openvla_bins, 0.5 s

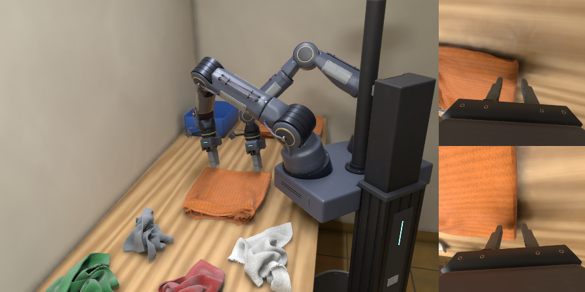R 160 87 1609, 20 96 20, 28 -25 93, 41. L -18 74 1661, 20 96 20, 28 -25 93, 40. Base. Camera 809, -5 -91 -41

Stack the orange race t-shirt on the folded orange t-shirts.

129 151 138 127 128 127 95 129 151 138 126 128 127 94 128 128 128
